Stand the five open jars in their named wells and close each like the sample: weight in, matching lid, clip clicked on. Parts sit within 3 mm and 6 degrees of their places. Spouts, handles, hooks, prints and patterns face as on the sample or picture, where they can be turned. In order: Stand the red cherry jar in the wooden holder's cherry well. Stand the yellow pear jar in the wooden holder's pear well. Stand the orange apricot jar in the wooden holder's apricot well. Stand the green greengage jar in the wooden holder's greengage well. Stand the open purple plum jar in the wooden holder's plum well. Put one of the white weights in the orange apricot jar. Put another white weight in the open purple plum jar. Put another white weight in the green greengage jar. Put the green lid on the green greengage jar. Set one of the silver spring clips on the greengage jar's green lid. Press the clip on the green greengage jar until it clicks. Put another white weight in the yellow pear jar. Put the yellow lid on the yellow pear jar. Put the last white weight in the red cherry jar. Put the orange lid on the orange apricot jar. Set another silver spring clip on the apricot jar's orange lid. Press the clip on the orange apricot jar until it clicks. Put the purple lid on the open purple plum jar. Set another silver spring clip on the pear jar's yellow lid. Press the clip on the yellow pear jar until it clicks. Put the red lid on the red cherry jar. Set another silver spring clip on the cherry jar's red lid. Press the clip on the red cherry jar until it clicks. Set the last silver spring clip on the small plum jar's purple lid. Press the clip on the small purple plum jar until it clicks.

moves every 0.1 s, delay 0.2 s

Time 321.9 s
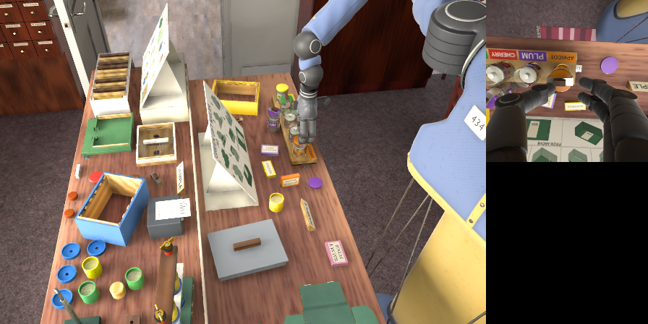C546 R555757534500600500510500400038t500470676i515530678m485531678e616612593

R499505496t500497501i500501501m500500501
R499507498t500498501
R499509499
R499510499
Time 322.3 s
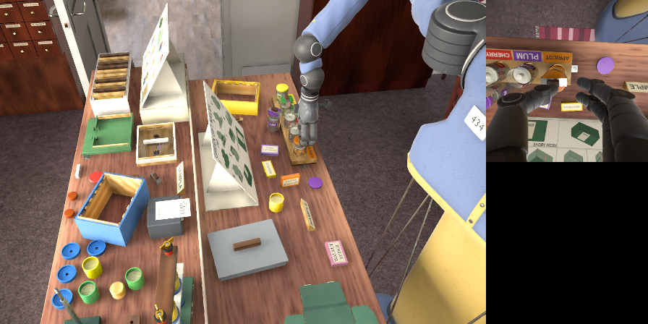C546 R555758532500600500510500401033t500472676i515527678m485528678e614613593

R499512498
R500514498t500498501
R500516498
hold
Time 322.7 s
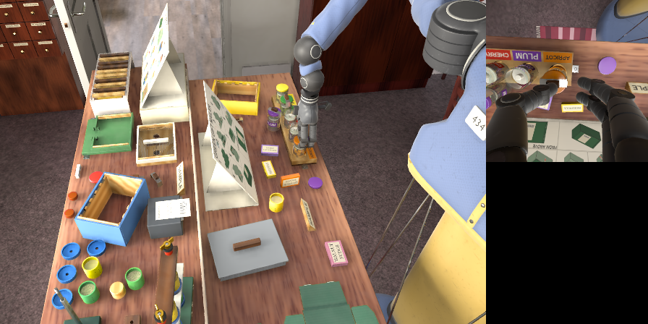C546 R555760532499600502510502401035t500471675i515528678m485529678e612613593

R499511499t500498504
R499505499e542497499
R500499498t500497504e546495499
R500495498t500496503e545493499
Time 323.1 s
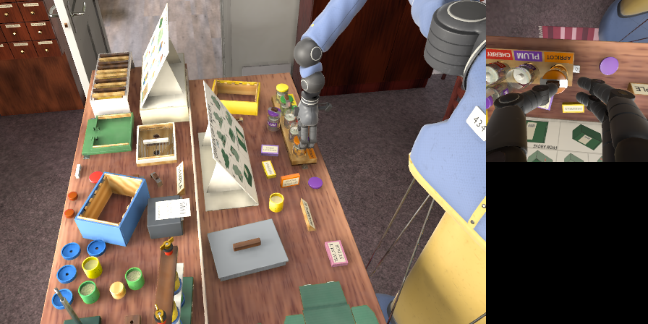C546 R555760533499600504510504401034t500472675i515528679m485529678e611614593

R499496498t500496502
R499497498t500500499
hold
Rt500502498
